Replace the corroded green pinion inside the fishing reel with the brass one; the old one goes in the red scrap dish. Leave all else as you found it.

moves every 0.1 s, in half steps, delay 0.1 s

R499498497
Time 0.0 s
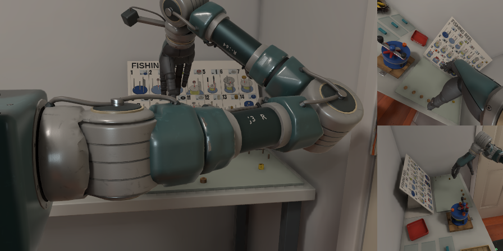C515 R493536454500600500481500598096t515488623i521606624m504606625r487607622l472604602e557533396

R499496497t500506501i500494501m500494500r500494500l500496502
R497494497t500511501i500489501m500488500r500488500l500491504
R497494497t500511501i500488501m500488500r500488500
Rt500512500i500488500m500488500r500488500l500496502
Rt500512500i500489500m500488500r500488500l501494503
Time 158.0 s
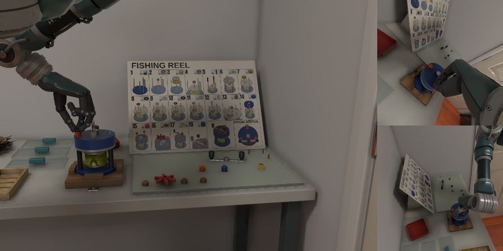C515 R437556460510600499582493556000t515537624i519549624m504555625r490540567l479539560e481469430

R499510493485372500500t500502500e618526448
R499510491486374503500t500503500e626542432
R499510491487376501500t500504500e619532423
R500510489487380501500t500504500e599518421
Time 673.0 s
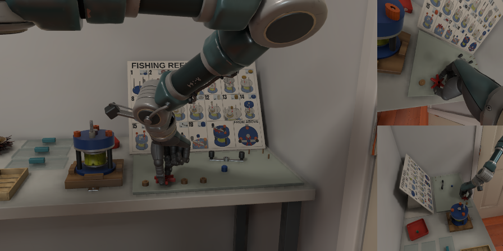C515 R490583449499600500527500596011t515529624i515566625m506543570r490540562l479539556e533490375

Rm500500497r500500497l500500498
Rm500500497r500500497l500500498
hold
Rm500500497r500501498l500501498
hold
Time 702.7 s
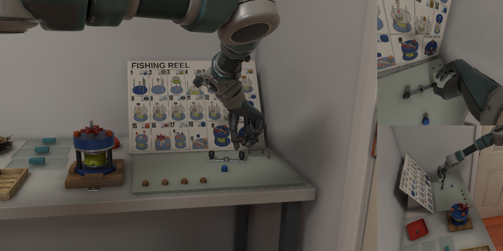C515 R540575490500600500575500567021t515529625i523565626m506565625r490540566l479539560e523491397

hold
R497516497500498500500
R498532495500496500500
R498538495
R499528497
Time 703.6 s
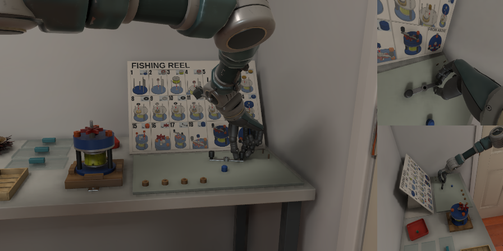C515 R540583489500600500573500568021t515529625i523565626m506565625r490540566l479539560e522493399

R499498497t500504500i500496500m500497500
Rt500506500i500493500m500495500
Rt500506500i500493500m500495500
Rt500505500i500493499m500495500
Rt500501500i500493499m500495500
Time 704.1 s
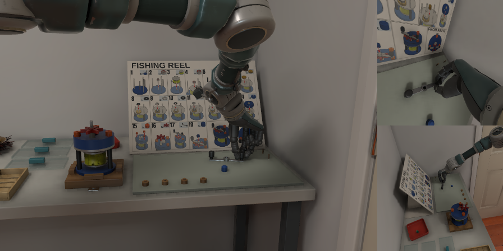C515 R540583490500600500573500568011t515534625i523559626m506560625r490540566l479539560e522493399

Rt500505498i500497499m500498499r500500499
Rt501512496i499496498m500496497r500500497l500500498
Rt502519493i498494497m500494496l500500497
Ri498492497r500500497
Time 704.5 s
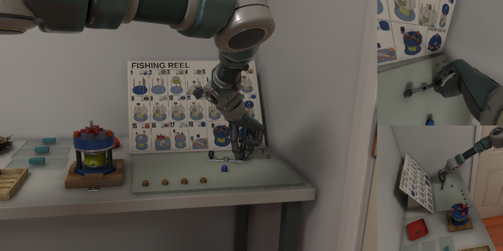C515 R540583490500600500573500568008t515535624i524557625m506559625r490540564l479539558e522493399

Rm499492497r500500497l501501497
Rr500500497
Rr500500497l501501498
Rr500500497l500500498
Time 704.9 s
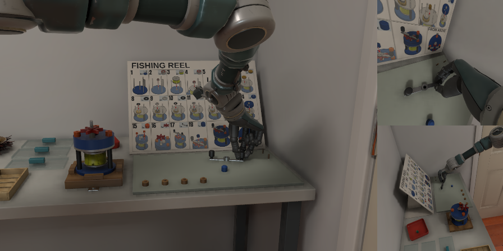C515 R540583490500600500573500568006t516536624i524557625m506559625r490540561l479540555e522493399

hold
Rm500492496r500501498l500500498
R497496497
R497486497
R495472496r500501499l500501499
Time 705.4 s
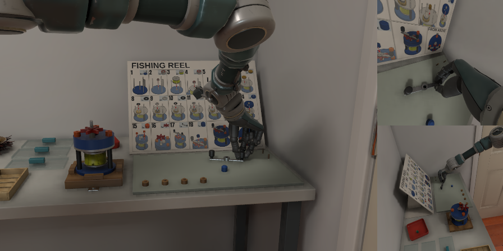C515 R540583490500600500573500568006t516536624i524557625m506559625r490541558l479540552e522493399

R486454492
R471440486500498500500
R447438476500496500500t501516495r499501499l500501499
R430442470500494500500
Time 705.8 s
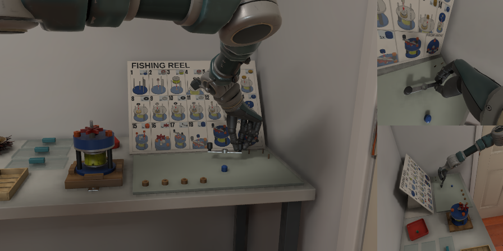C515 R537573488500600500573500569006t516536624i524557625m506559625r490542557l478541551e525489393

R420444468500494500500
R418444469500494500500
R418446469498494499500
R418446467497492501500
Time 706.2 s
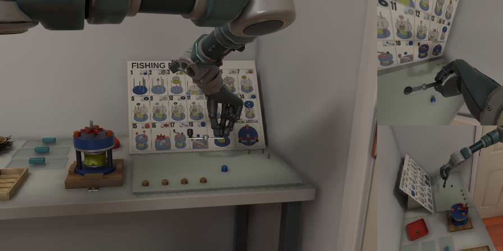C515 R521562482500600501570499572006t516536624i524557625m506559625r490542556l478542551e528487388

R418446467499492502500e503488488
R418444467499492502500e503486493
R418444467500492500500e497486501
R418446467500492500500
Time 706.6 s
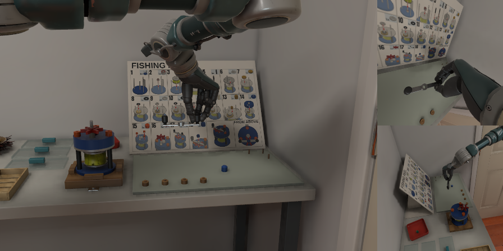C515 R505551476500600500566500575006t516536624i524557625m506559625r490542556l478542551e529485386

R418448469500492500500
R416452468497492501500
R415458466497492501500
R411464464500492500500
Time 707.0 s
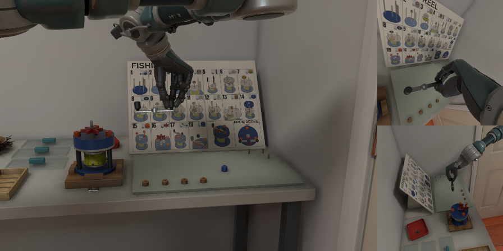C515 R488541470500600500562500579006t516536624i524557625m506559625r490542556l478542551e527483389

R407476463500492500500
R405484462500492500500
R405494462498494499500
R409502463500494500500e465482550
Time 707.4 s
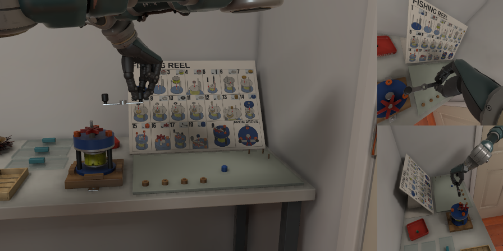C515 R469536463500600501557499582006t516536624i524557625m506559625r490542556l478542551e523480397

R428524471
R450540480499498502500
R477534488
R491514494
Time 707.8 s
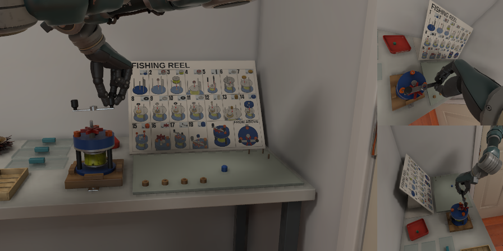C515 R456542459500600500555500583006t516536624i524556625m506559625r490542556l478542551e517479405

hold
hold
Rt500516494r500501499
hold
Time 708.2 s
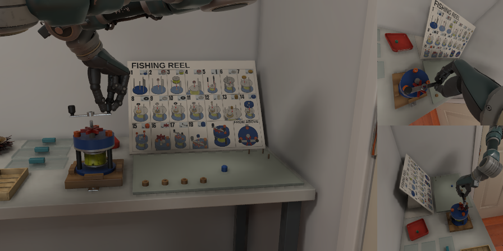C515 R456543458500600500555500583006t516536624i524556625m506559625r490542556l478542551e517480405

hold
hold
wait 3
R500510500
R502520501
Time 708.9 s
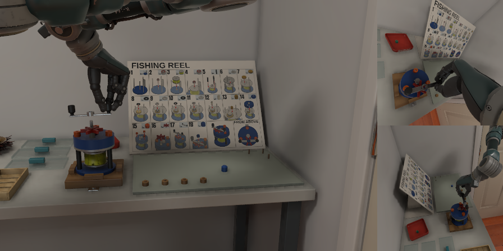C515 R456543459500600500555500583006t515537624i524556625m506559625r490543556l478542551e517480405

R500518500
R498508499
hold
R497500497
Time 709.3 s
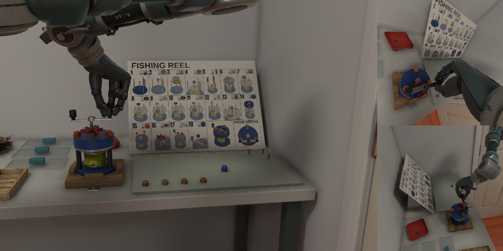C515 R456546459499600500555500583006t515537624i524556625m506559625r490543556l478542551e517481405

R500500496
R500502496
R501502498
hold
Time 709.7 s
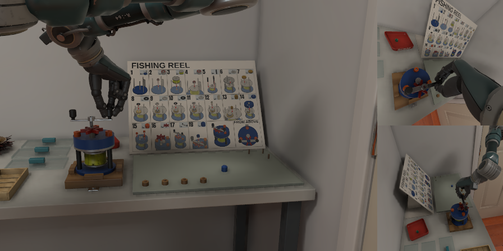C515 R456547459499600500555500583006t515537624i524556625m506559625r490543556l478542551e517481405

R498500499
R498500499
R496502499501502498500
hold
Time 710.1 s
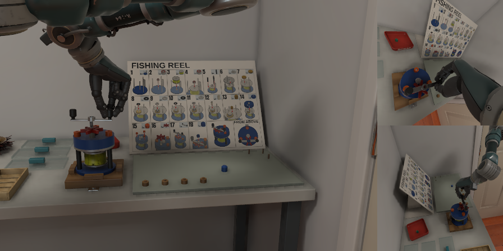C515 R456547459499600500555500583006t515537624i524556625m506559625r490543556l478542551e517481405

R497502497
R497500497500500500500
R500500496
R500500496
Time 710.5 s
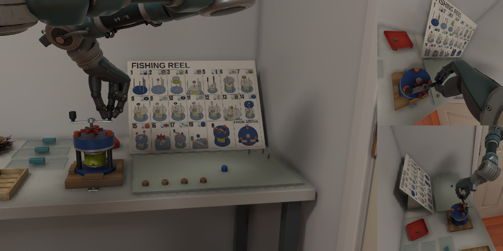C515 R456547459500600500556500583006t515537624i524556625m506559625r490543556l478542551e516481406

hold
R499502497
hold
R498504499
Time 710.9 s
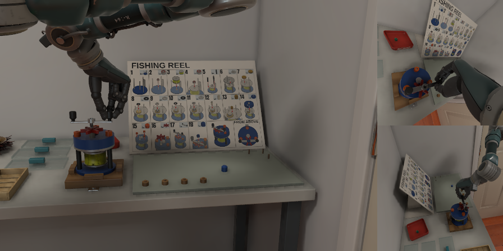C515 R456548459500600500556500583006t515537624i524556625m506559625r490543556l478542551e517481406

hold
hold
R499498497
hold
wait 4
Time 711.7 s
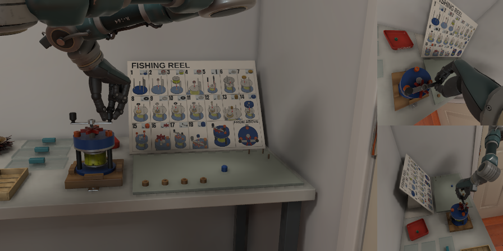C515 R456548459500600500556500583006t515537624i524556625m506559625r490543556l478542551e517482406

hold
R501500498
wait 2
R499498497
hold
R499500497
R499506497
R499512497
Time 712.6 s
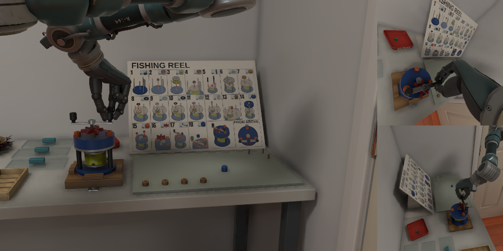C515 R456549459500600500556500583006t515537624i524556625m506559625r490543556l478542551e517482406

R499514497
R499512497
R499508497
hold
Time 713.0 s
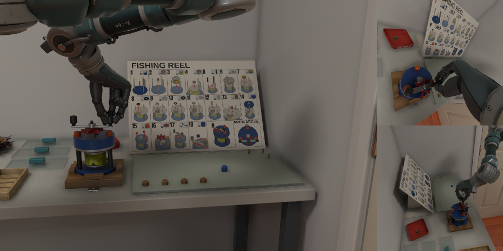C515 R456551459500600500556500583006t515537624i524556625m506559625r490543556l478542551e516483406

hold
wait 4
Rt501508497i499495498m500496498
Rt500499500i500499500m500499500
Ri500501500m500501500
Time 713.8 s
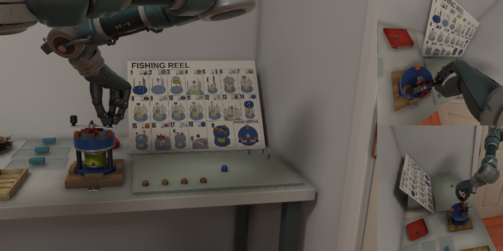C515 R456551459500600500556500583007t515536624i524556625m506560625r490543556l478542551e516483406

Rt500499500i500502500m500502500
Rt500499500i500503500m500503500
Rt500498500i500503500m500503500
Rt500497500i500503500
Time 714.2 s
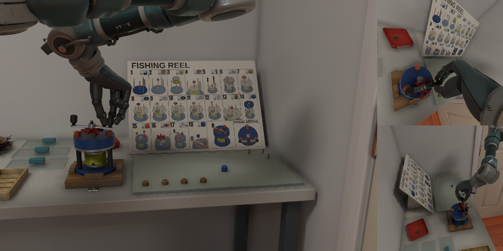C515 R457552459500600500556500583013t515533624i524560625m506563625r490543556l478542551e516483406

Ri500504500m500500499r500499501l500499501
Rm500499500r500499502
Rr500498506l501498505
Rm501500501r500499505l501499504
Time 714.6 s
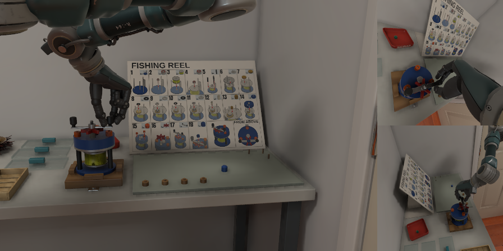C515 R457552459500600500556500583017t515531624i524563625m506563625r490541558l478540553e516483406

hold
Rt500499500r500500502l500500502
Rr500500502
Rr500500502l500500502
Rr500500502
Rr500500502l500500502
R499492497r500500502
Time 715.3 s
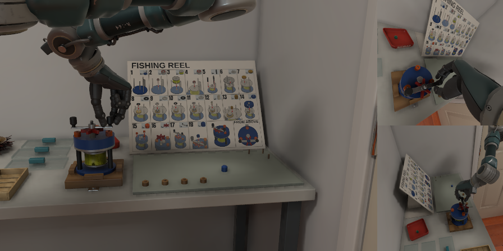C515 R456552459500600500556500583018t515530624i524564626m507563626r490541564l478540558e516483406

R499478497l501500501
R496468499r500499501
R496464499l501499501
R509460499
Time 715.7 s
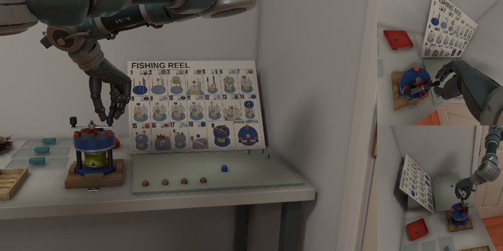C515 R456546459500600500556500583018t515530624i524564626m507563626r490540566l479539559e517481406

R531456504
R559462509
R589480514500498500500
R607500517
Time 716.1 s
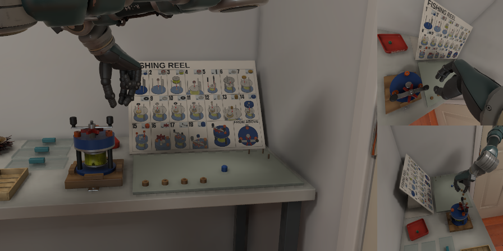C515 R468539461500600500556500583018t515530624i524564626m507563626r490540566l479539560e524481396

R614516518500498500500
R609528518500498500500
R604542516
R599554516502498501500
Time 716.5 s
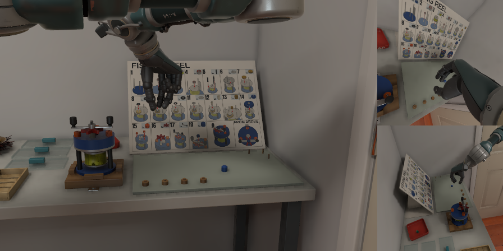C515 R491545465500600499555501584018t515530624i524564626m507563626r490540566l479539560e531486381

R595562515503496499500
R594566514
R592568513
R591568515500498500500
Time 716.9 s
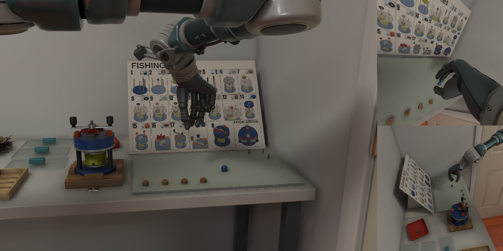C515 R510558468500600500553500585018t515530624i524564626m507563626r490540566l479539560e533489374

R591568515
R577570512
R552574506
R525558502e495500524
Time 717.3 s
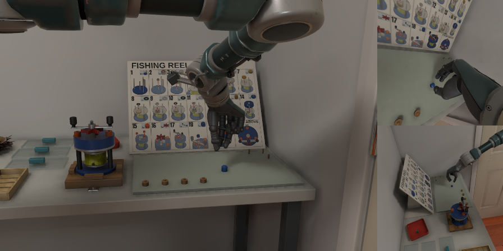C515 R526573471500600499552501585018t515530624i524564626m507563626r490540566l479539560e532490376

R507530499
hold
hold
hold
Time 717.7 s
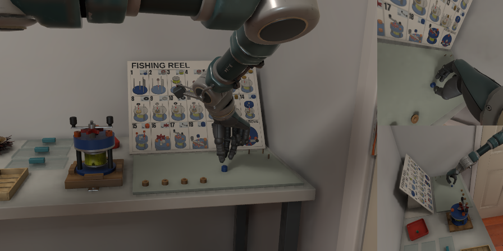C515 R527577471500600500552500585018t515530624i524564626m507563626r490540566l479539560e532490378

hold
hold
hold
hold
hold
R496498499
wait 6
R497514497
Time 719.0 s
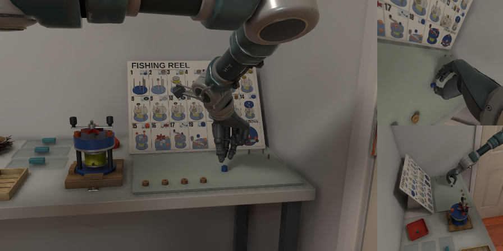C515 R527577471500600500552500585018t515530624i524564626m507563626r490540566l479539560e532490378

R498532495
R498536495
R499526497
hold
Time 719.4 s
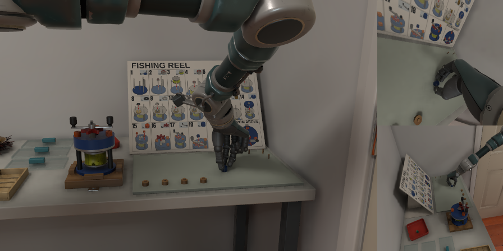C515 R527583471500600500552500585018t515530624i524564626m507563626r490540566l479539560e531490380

R497502497
hold
hold
Rt500503500i500497500m500496500
Rt500505500i500495500m500494500
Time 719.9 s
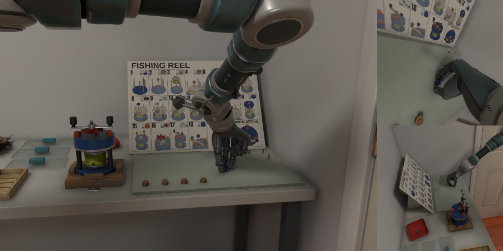C515 R527584471500600500552500585018t515530624i524563626m507563626r490540566l479539560e531491381

Rt500505500i500494500m500494500
Rt500505500i500494500m500494499
Rt500499500m500499499
R499500497t501506498i499498499m499497498r500500499l500501499
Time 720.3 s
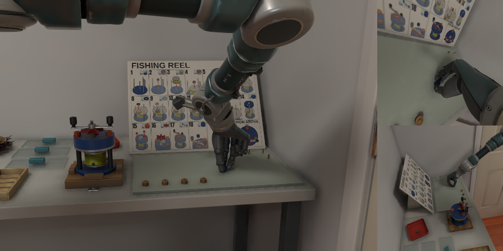C515 R527584471500600500552500585010t515533625i524558626m507558626r490540566l479539560e531491381

Rt501510497i499498499m499496498r500500497l500500498
Rt501508498i499499499m500497499l501500497
Rt501506498r500500497
Rr500500497l500500498
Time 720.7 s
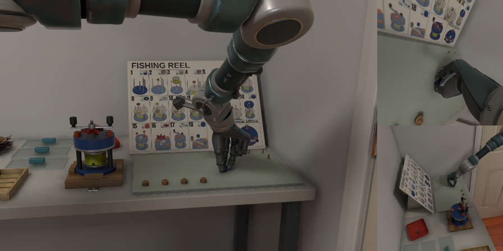C515 R527584471500600500552500585009t515534624i524558626m506557626r490540564l479539557e531491381

Rl500501498
hold
Rt500506499r500501499l500501499
hold
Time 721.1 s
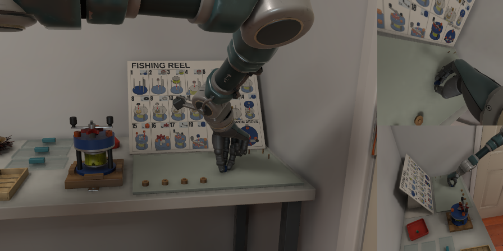C515 R527584471500600500552500585009t515534624i524558626m507557626r490540561l479540555e531491381

hold
R496484499
R494466498500498500500
R476444495502496501500i500497499r500501499
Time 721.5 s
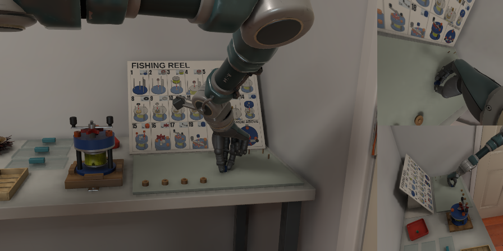C515 R527583471500600500552500585009t515534625i524558626m507558626r490540561l479540555e531490380

R456430491500492500500
R431426485500486500500
R416428483500480500500t500507498i499497499l500500499
R405430483500476500500r500501499
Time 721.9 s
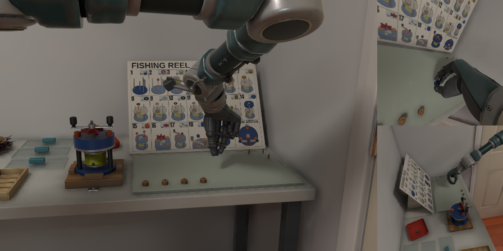C515 R517569469500600500546500589009t515534625i524558626m507558626r490541560l478540555e533489374

R405430483500474500500t500508498m499496499l500501499
R406428482500472500500t501508498i499496499r500501498l500501499
R406430482500472500500m500496498
R406430482500472500500
